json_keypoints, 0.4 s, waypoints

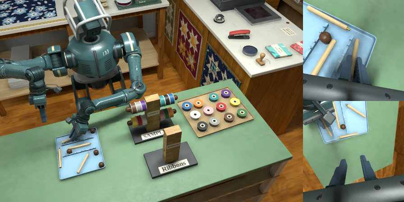R 498 -303 254, 34 -10 -93, 94 5 34, 32. L 463 -222 20, 12 -57 -82, -97 -23 1, 11. Base. Camera 1420 -86 1219, -65 21 -73, 31 95 -1
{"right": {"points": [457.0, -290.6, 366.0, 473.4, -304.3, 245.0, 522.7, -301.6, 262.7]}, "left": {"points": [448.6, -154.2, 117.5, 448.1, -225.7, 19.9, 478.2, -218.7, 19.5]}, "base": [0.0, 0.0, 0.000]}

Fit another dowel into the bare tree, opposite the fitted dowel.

{"right": {"points": [456.4, -292.0, 364.9, 473.4, -305.3, 244.0, 522.6, -303.6, 262.0]}, "left": {"points": [447.2, -153.8, 133.0, 452.0, -224.0, 35.3, 471.9, -219.3, 35.1]}, "base": [0.0, 0.1, 0.000]}
